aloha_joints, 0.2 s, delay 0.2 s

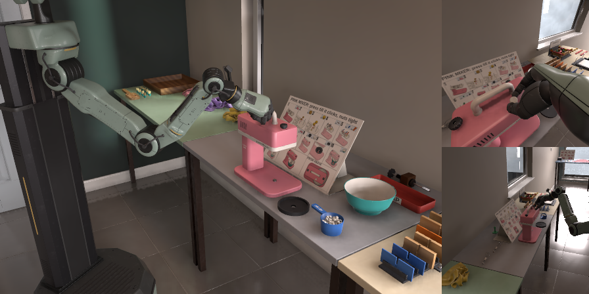R joints -12 49 90 28 -94 31, 744 302 1079, -11 62 -77, 99 16 -2, 7, tips 21 38 149, 21 74 150, 9 54 76, -14 51 68. Torso joints 534. Base. Camera 1323 -971 1549, -47 79 -39, 87 50 -3
[-0.215, 0.859, 1.574, 0.492, -1.645, 0.542, 0.06, 0.021, 0.038, 0.149, 0.021, 0.074, 0.150, 0.009, 0.054, 0.076, -0.014, 0.051, 0.068, 0.534, 0.000, 0.000, 0.000]

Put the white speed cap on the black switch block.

[-0.215, 0.849, 1.573, 0.491, -1.635, 0.538, 0.00, 0.021, 0.045, 0.147, 0.022, 0.067, 0.148, 0.009, 0.054, 0.076, -0.014, 0.051, 0.068, 0.534, 0.000, 0.000, 0.000]
